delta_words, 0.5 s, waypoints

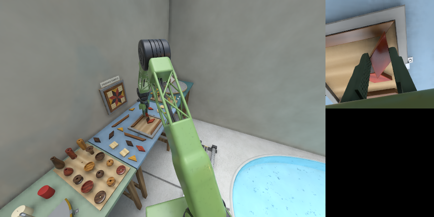R -169 665 833, 0 100 1, 40 -1 92, 33. Base. Head -12 36. Camera 721, 0 58 81, 100 0 0

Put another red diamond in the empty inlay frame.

R left 12 down 12 near 52 tipnear 1 cw 2 close 8 B500500500 E501500
